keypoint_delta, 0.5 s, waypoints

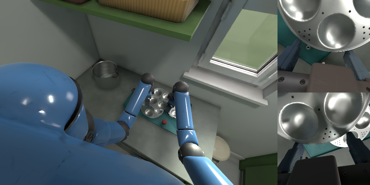R 230 718 408, 2 100 9, 64 -8 76, 94. L 61 717 469, 5 100 8, 1 8 -100, 94. Base. Camera 888, 0 81 59, 100 0 0

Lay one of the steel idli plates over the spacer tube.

R453506502497500499494501502 L459507499500499504506501495 B500500500
